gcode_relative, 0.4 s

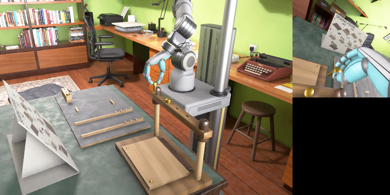R 397 269 305, 6 11 -99, 89 -46 0, 13, tips 13 27 104, 20 52 105, 5 52 105. Base. Camera 829 976 620, -44 -79 -42, -87 49 0

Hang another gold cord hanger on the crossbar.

G91 G1 X-23.3 Y65.6 Z-15.0 A0.0 B0.0 C0.0 S0.1
